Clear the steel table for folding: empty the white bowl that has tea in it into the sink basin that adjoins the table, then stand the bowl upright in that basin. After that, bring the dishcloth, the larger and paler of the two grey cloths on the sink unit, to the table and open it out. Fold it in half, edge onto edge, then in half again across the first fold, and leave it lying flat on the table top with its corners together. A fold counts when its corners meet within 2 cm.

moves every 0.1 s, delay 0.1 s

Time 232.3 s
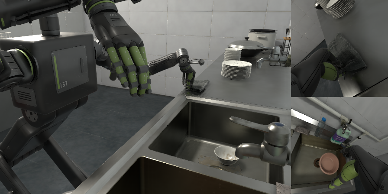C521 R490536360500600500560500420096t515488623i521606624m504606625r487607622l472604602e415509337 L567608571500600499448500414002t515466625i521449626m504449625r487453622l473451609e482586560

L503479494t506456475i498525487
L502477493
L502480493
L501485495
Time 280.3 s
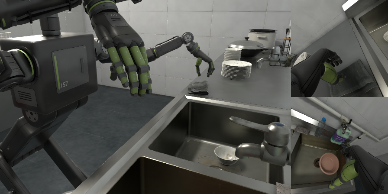C521 R490537360500600500560500420096t515488623i521606624m504606625r487607622l472604602e415509337 L585587564501600500403501524034t515477625i521429626m504428626r487428621l472426609e492565565

L514484509500501500500e519482490
L510488506e516490489
hold
hold
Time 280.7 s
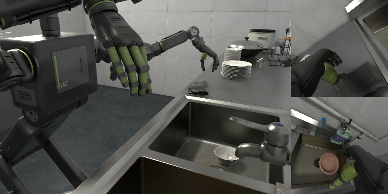C521 R490536360500600500560500420096t515488623i521606624m504606625r487607622l472604602e415509337 L592581568500600500403500525034t515478625i521429626m504428626r487428621l472426609e500557561

hold
hold
hold
L497502501500494500500
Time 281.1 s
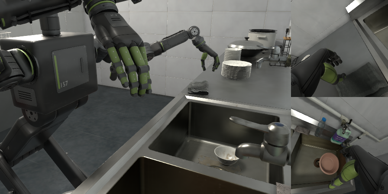C521 R490537360500600500560500420096t515488623i521606624m504606625r487607622l472604602e415509337 L592581568500600500403500525034t515478625i521429626m504428626r487428621l472426609e500557561

L494507503500486500500
L492512505500479500500
L491514505500475499500
L490515505500473499500
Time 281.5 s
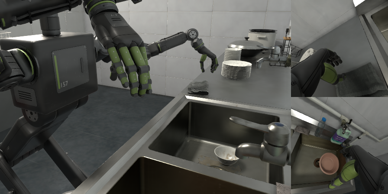C521 R490537360500600500560500420096t515488623i521606624m504606625r487607622l472604602e415509337 L591584569500600500400500507034t515478625i521429626m504428626r487428621l472426609e495558565

L490515505500473500500
L490516505500472500500
L490516506500472499500
L491516506501472499500
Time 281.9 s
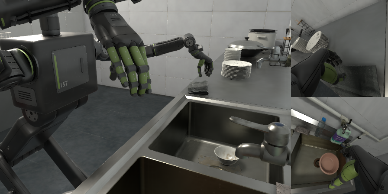C521 R490536360500600500560500420096t515488623i521606624m504606625r487607622l472604602e415509337 L587591572501600501406501467034t515478625i521429626m504428626r487428621l472426609e489560569

L491515505501472500500
L491516505500473500500
L492515505500474499500
L493515504500479500500
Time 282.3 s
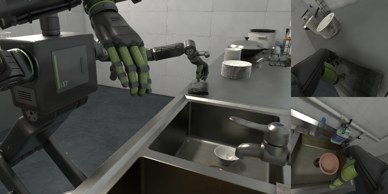C521 R490536360500600500560500420096t515488623i521606624m504606625r487607622l472604602e415509337 L584599575502600502427502432034t515478625i521429626m504428626r487428621l472426609e489564567

L495515502500485500500
L497516501
L499516501500498500500
L505510504500502500500
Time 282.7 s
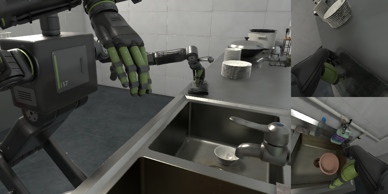C521 R490537360500600500560500420096t515488623i521606624m504606625r487607622l472604602e415509337 L582606576502600502444503417034t515478625i521429626m504428626r487428621l472426609e491568565

L511503507500505500500
L514502509500507500500
L515501509500507500500m499500500
L512495507500505500500
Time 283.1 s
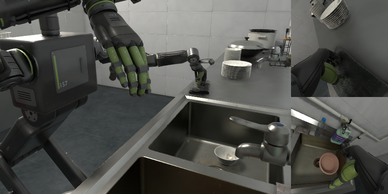C521 R490536360501600500560500420096t515488623i521606624m504606625r487607622l472604602e415509337 L586608579502600502440503420034t515478625i521429625m504429625r487428621l472426609e493569562

L508488505501504500500t501499500
L504482503
L501480501
L499486499
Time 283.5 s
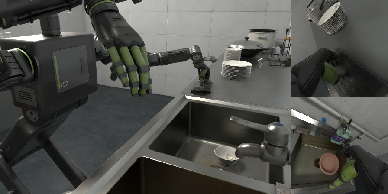C521 R490537360500600500560500420096t515488623i521606624m504606625r487607622l472604602e415509337 L590605581501600502435503424034t515478625i521429625m503429625r487428621l472426609e497567561

hold
hold
hold
L495493507500497500500t500496500i500502500m501501500r500503500l500502500
